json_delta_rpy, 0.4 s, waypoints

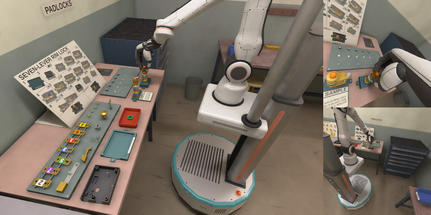R 570 -8 947, 3 -1 -100, 90 -44 3, 19, tips 22 47 176, 33 87 178, 9 87 177, -14 57 88, -30 57 79. Base. Camera 142 845 1443, 26 -72 -65, -93 -36 3

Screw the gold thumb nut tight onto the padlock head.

{"arm": {"position": {"x": 2.0, "y": 1.1, "z": -0.3}, "rotation": {"roll": 0.1, "pitch": 0.1, "yaw": -36.9}, "grip": 0.03, "thumb": {"thumb_x": 0.9, "thumb_y": 8.9, "thumb_z": -2.6}, "index": {"index_x": -1.0, "index_y": -5.8, "index_z": -1.3}, "middle": {"middle_x": -0.1, "middle_y": -4.5, "middle_z": -1.6}, "ring": {"ring_x": -0.4, "ring_y": 1.3, "ring_z": -5.9}, "little": {"little_x": 0.0, "little_y": 1.5, "little_z": -4.5}}, "base": {"forward": -0.2, "left": -0.2, "turn_left": 0.0}}
